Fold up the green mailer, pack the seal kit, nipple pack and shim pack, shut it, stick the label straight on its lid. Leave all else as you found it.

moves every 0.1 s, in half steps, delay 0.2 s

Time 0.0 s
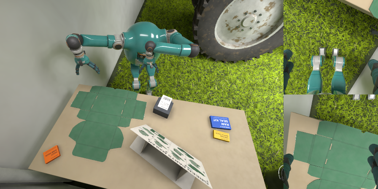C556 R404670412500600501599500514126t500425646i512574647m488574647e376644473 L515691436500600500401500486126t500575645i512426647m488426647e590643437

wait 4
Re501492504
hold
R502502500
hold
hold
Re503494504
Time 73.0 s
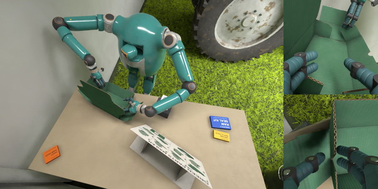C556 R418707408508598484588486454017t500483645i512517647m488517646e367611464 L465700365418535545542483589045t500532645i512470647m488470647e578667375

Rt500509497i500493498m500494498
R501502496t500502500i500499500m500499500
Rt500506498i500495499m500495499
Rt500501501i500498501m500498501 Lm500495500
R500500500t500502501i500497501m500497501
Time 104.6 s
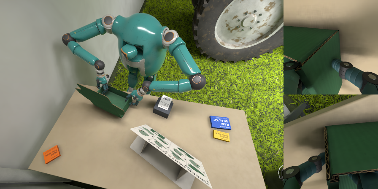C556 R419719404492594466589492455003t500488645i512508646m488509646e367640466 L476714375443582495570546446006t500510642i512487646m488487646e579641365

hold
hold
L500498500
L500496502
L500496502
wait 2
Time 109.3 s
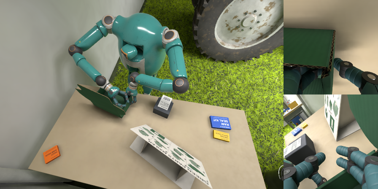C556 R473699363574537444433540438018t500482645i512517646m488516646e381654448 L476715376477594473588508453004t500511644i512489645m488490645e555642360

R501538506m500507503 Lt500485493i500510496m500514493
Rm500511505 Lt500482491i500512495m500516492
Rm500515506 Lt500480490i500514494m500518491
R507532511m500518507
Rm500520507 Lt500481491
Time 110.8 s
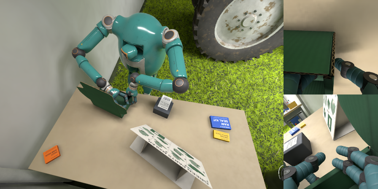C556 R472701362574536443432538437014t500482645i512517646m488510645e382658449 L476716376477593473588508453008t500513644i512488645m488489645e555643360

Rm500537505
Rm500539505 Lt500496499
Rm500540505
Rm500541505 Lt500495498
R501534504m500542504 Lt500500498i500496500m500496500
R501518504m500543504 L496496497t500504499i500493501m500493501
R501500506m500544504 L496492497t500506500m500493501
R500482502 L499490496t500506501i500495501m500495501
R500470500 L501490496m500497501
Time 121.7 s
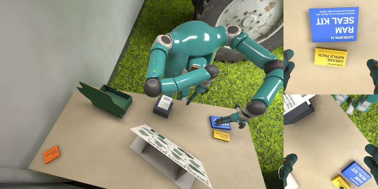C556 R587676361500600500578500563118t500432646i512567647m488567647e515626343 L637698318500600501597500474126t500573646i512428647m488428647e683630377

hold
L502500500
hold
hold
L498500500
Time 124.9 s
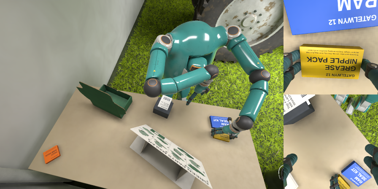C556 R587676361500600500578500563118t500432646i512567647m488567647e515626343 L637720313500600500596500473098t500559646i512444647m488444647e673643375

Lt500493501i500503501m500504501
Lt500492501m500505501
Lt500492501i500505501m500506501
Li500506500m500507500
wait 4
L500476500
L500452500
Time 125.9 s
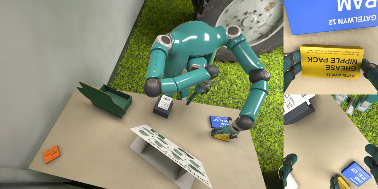C556 R587676361500600500578500563118t500432646i512567647m488567647e515626343 L637720313500600500596500473095t500558646i512445647m488445647e673642375

L500440498
R506502499500498500500 L502440498
R536516485498486498500 L519428494
R570530471497472494500 L534416490
R587536467495466491500 L542412487e524448505
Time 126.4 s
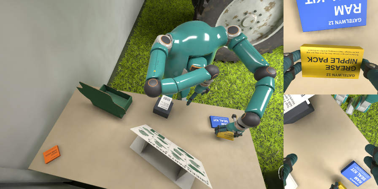C556 R590678360501600499575500566118t500432646i512567647m488567647e517627343 L638705312500600500596500473096t500558646i512445647m488445647e678634375

R589536466495466491500 L544412488e520448505
R587536465495466491500 L542410487e517450506
R587538465495466491500 L540412489e513454506
R588536463493466491500 L542412487e509456505
R590536464493466489500 L542410487e503456504
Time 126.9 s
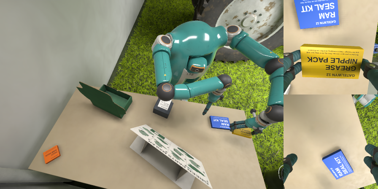C556 R612687351508600498553498585118t500432646i512567647m488567647e531632342 L648683309500600500596500473096t500558646i512445647m488445647e682624376

R589536466495466489500 L542412489e497456504
R588536463495466491500 L542412489e494456503
R588536463493466491500 L542412487e488456500
R583534467495468491500 L538420489e482460498
R551520479497480494500 L523448493
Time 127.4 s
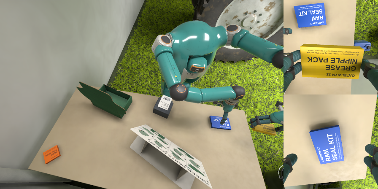C556 R635697342517599498523498597118t500432646i512567647m488567647e549637345 L660658306499600500596500473096t500558646i512445647m488445647e683611377

R517504492
hold
hold
hold
hold
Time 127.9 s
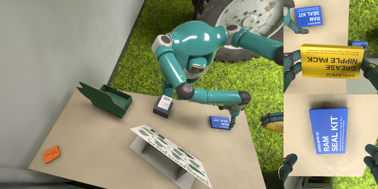C556 R644701338521598498512500599118t500432646i512567647m488567647e558639348 L664650305500600500596500473096t500558646i512445647m488445647e681606377

hold
L502498500
hold
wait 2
R496540499t500502500i500499500m500499500
R494576501t500505501i500496501m500496501
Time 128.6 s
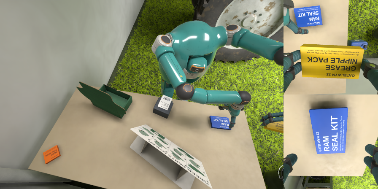C556 R645701338521598498512500599118t500432646i512567647m488567647e558639348 L664650305500600500596500473096t500558646i512445647m488445647e681606377

R496578501t500503500i500497500m500497500
R498558500t500501500i500498500m500499500
R498550500t500504501i500497501m500497501 L500498502
R500546500t500499500i500499500m500500499
R500530500t500502500i500497500m500497500
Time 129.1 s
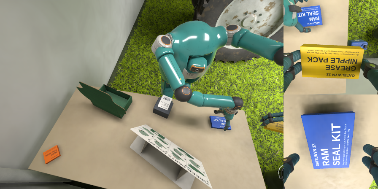C556 R644716338521598498512500599111t500436646i512563647m488564647e558647350 L664650305500600500596500473096t500558646i512445647m488445647e681606377

Rt500500499i500499499m500499499
Rt500502500i500499500m500499500
Rt500502500i500498500m500498500 L500500500
Rt500504500i500495500m500495500
Ri500496500
Rt500503500i500496500m500495500
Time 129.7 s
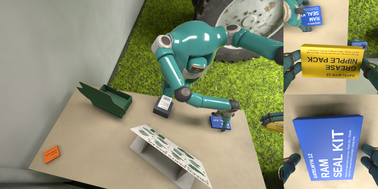C556 R643722338521598498512500599105t500438646i512560647m488561647e559651351 L664650305500600500596500473096t500558646i512445647m488445647e681606377

Rt500502500i500496500m500495500
Rt500502500i500496500m500495500
Rt500503500i500496500m500495500
Rt500503500i500495500m500495500
Rt500504500i500495500m500495500
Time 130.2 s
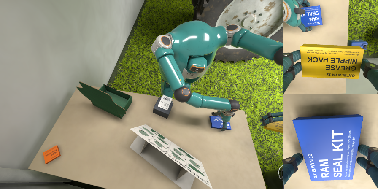C556 R643722338521598498512500599093t500443646i512553647m488553647e559651351 L664650305500600500596500473096t500558646i512445647m488445647e681606377

Rt500504500i500495500m500495500
Rt500500499i500500499m500499500
Rt500503500i500498500m500497500
Rt500507500i500495500m500495500
hold
Rt500509500i500493500m500493500
Rm500492500
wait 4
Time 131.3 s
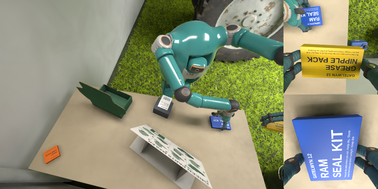C556 R643722338521598498512500599085t500447645i512549646m488549646e559651351 L664650305500600500596500473096t500558646i512445647m488445647e681606377

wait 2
R498474502
R498450502
R500440500e494462485
R494442501500506500500 L497502504500498500500
R459442503500526500500 L488514517500496500500
R421444506500546500500 L475528533500496500500
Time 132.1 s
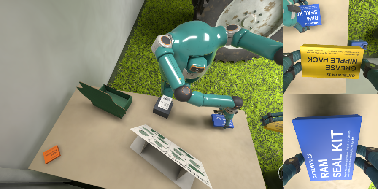C556 R643712338521598497512500599085t500447645i512549646m488548646e558646349 L664650305500600500596500473096t500558646i512445647m488445647e681606377

R404446507500556500500 L466534540500494500500
R402446509502560500500 L466534540500494500500
R402446507502560500500 L468534540500494500500
R402444505502560500500 L470536540500494500500
R404444505502560500500 L468534540500494500500e520510513
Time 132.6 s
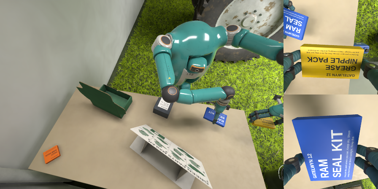C556 R621697340518598488555500583085t500447645i512549646m488548646e539639343 L657658314500600500597500478096t500558646i512445647m488445647e689609381

R404446507500558500500 L468534540500494502500e518508513
R402444507500560500500 L468534540500494502500
R402446507502560500500 L470536540502494500500
R404446505502560500500 L468536540502494500500
R404444505502558500500 L468534540500496500500
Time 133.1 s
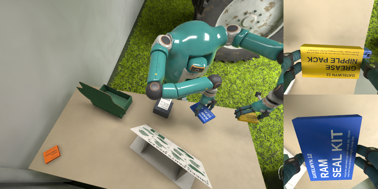C556 R595681341509598480591499541085t500447645i512549646m488548646e517632344 L649668326500600499599500483096t500558646i512445647m488445647e695613384

R404444505502560502500e433454521 L468534540500496500500
R411448504502556502500e434436527 L471530536500494502500
R445468503500534500500e457450520 L483518524
R482488502500512500500 L495506507
L500502500
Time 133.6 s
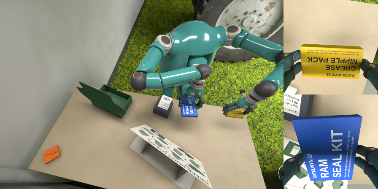C556 R569667342498598479599499489085t500447645i512549646m488548646e496618350 L640677336500600500599500488096t500558646i512445647m488445647e697618385

hold
hold
hold
hold
hold
L498498500
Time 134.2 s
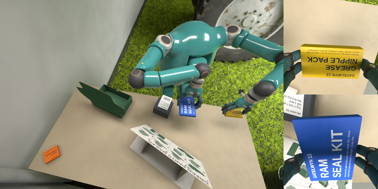C556 R569667342498598479599500488085t500447645i512549646m488548646e496618350 L640677336500600500599500488096t500558646i512445647m488445647e697618385

L498498500
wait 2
B500499499
B498496498
B497493496
B495490494
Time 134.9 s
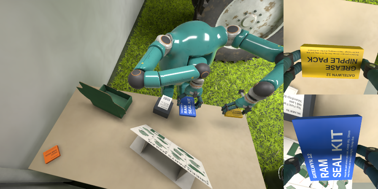C556 R569667342497598479599500488085t500447645i512549646m488548646e496618350 L640677336499600500599501488096t500558646i512445647m488445647e697618385

B494486492
B492482491
B490479489
B489476487
B488474485
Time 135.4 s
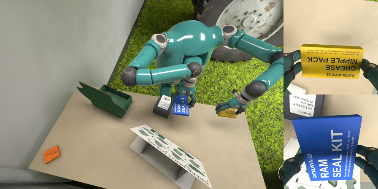C556 R558667344497598479599500485085t500447645i512549646m488548646e487618354 L629677336499600500599501486096t500558646i512445647m488445647e689618384

B487471483
B486469482
B484467481
B483465480
B483464480
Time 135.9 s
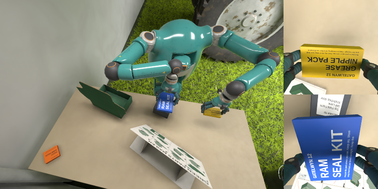C556 R535667350496598479598500479085t500447645i512549646m488548646e466618363 L606677338500600500598500479096t500558646i512445647m488445647e669618381

B483463479
B483462479
B482461478
B482462478
B482462479
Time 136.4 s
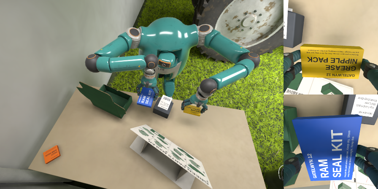C556 R506667360494598480596500472085t500447645i512549646m488548646e439618378 L575677342500600500596500472096t500558646i512445647m488445647e643618380

B483463479
B483464480
B484466480
B485467481
B486469482
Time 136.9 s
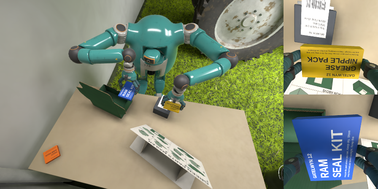C556 R478667372493598480593500464085t500447645i512549646m488548646e412618396 L545677348500600500593500464096t500558646i512445647m488445647e615618381

B486471484
B488473485
B489476487
B491480489
B492483490
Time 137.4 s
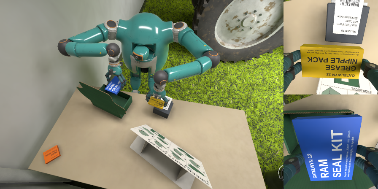C556 R456667383491598481591500458085t500447645i512549646m488548646e391618412 L522677355500600500591500458096t500558646i512445647m488445647e593618384

B494486492
B495489494
B497493496
hold
hold
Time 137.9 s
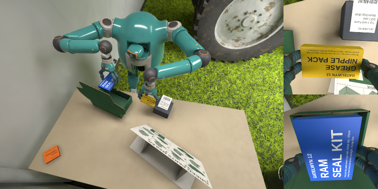C556 R446667389491598481589500455085t500447645i512549646m488548646e381618421 L511677359500600500590500455096t500558646i512445647m488445647e582618386

hold
hold
hold
hold
hold
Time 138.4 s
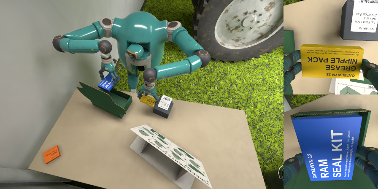C556 R446667389491598481589500455085t500447645i512549646m488548646e380618421 L511677359500600500589500455096t500558646i512445647m488445647e581618386

R496540485
R490582472
R486600468
R486598468
R488598472
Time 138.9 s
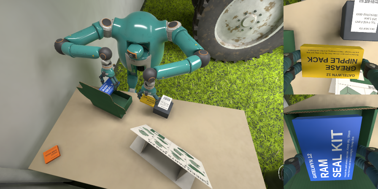C556 R444678386491598482589500455085t500447645i512549646m488548646e380623421 L511677359500600500589500455096t500558646i512445647m488445647e581618386

R489598474
R492600481
R497600490
R499590496
R498574498e508534503
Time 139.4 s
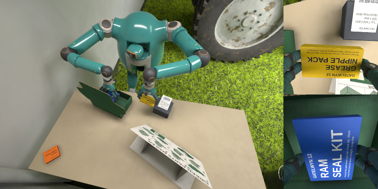C556 R441706379490598482589500455085t500447645i512549646m488548646e380638423 L510677359500600500589500455096t500558646i512445647m488445647e581618386

R500552500
R500532500
R500516500
hold
hold
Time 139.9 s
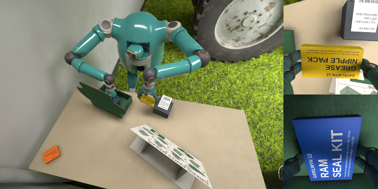C556 R441722379490598481589500455085t500446645i512549646m488548646e382647424 L511677359500600500589500455096t500558646i512445647m488445647e581618386

Rt500507501i500495500m500495500
Rt500502500i500498500m500498500
Rt500499500i500501500m500501500
Rt500498500i500502500m500502500
Rt500497500i500504500m500504500
Rt500496500i500504500m500504500
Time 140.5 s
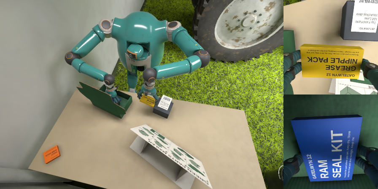C556 R441722379490598481589500455088t500445645i512550646m488549646e382647424 L511677359500600500589500455096t500558646i512445647m488445647e581618386

Rt500492500i500510500m500510500
Rt500495500
Ri500506500
hold
hold
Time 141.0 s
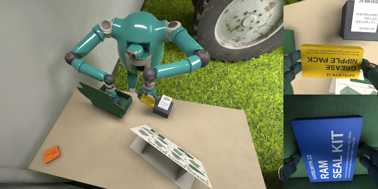C556 R441722379490598481589500455105t500438645i512560646m488559646e382648424 L510677359500600500589500455096t500558646i512445647m488445647e581618386

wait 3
R502456502
R501414504
R501396504
R497406510 L496500501
R461436523 L475506507
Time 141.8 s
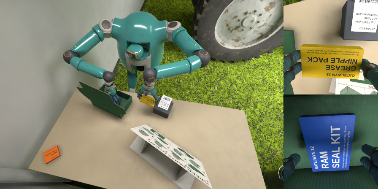C556 R441713379490598481589500455106t500438645i512561646m488560646e381643423 L510677359500600500589500455096t500558646i512445647m488445647e581618386

R420472540502502500500 L454510514
R401490549502504500500 L441512518
R401490547 L441512518
R403490548500502500500 L443514517
R403490546500504500500 L443512517
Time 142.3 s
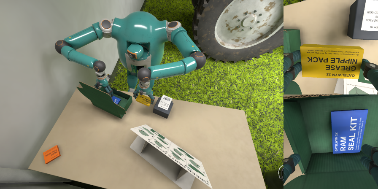C556 R427698387490598481589500454106t500438645i512561646m488560646e369631435 L502679362500600500589500455096t500558646i512445647m488445647e574619384

R401492543500506500500 L443512517
R402492539500506498500 L443512517
R401492531500510500500 L441512516e448502499
R398492521500514500500 L441512518
R398494511502518500500 L443512519
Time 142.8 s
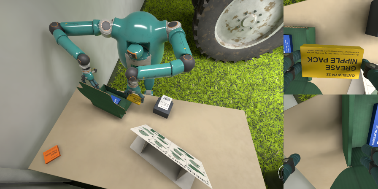C556 R400695399490598482587500451106t500438645i512561646m488560646e359616463 L487683366500600500589500455096t500558646i512445647m488445647e560622382

R395494500502524500500 L443514517
R395494488500528500500 L444512515
R396496480498532500500 L443512517
R409494470500534500500 L443514517
R425492456500536500500 L443514517
